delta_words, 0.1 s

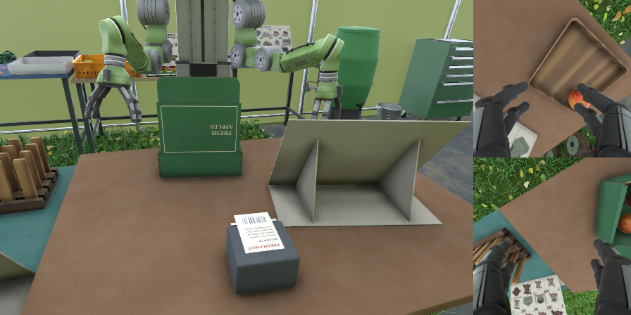R -371 325 893, -5 94 -34, 99 0 -14, 126, tips 18 -74 146, 18 74 146, -18 74 147, -18 -74 147. L 336 372 1025, 10 99 -8, 62 0 78, 76, tips 18 46 147, 18 -46 146, -18 -46 147, -18 46 146. Base. Camera 486, 2 45 89, 100 -3 0

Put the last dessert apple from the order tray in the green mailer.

R right 0 close 1t500499500i500500500r500500500 L right 70 down 3 away 15 ccw 6 open 1t500500500i500500500r500500500 B500500500
